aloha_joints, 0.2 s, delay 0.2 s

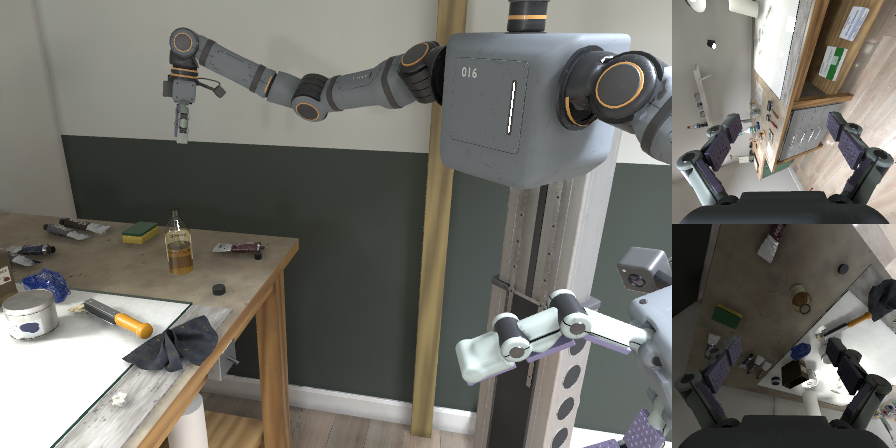R joints 47 63 57 50 -108 -17, 474 -656 1222, 18 2 -98, 21 98 6, 106. L joints 18 69 79 113 -63 44, 599 455 1255, 69 -53 -48, -47 17 -87, 106. Torso joints 873. Camera 812 612 1484, -49 -79 -36, -85 53 0
[0.311, 1.202, 1.379, 1.976, -1.097, 0.770, 1.00, 0.815, 1.101, 0.999, 0.876, -1.885, -0.304, 1.00, 0.873]

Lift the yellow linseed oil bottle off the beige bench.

[0.304, 1.210, 1.382, 1.987, -1.092, 0.766, 1.00, 0.915, 0.812, 0.814, 0.500, -1.844, -0.409, 1.00, 0.873]
